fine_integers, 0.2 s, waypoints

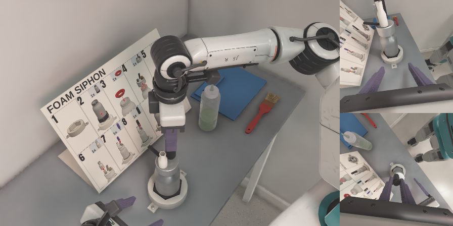R 445 59 238, 0 1 -100, -84 54 0, 26. L 403 178 64, 16 -71 -69, -98 -22 0, 86. Base. Camera 77 333 909, 51 -37 -78, -60 -80 -1
44522,5933,23849,-14981,27594,82,2551,40268,17804,6390,19599,-15650,8350,8552,0,0,0

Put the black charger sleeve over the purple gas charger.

44473,5917,23698,-14980,27590,87,79,40265,17803,6393,19598,-15650,8351,8553,3,1,0
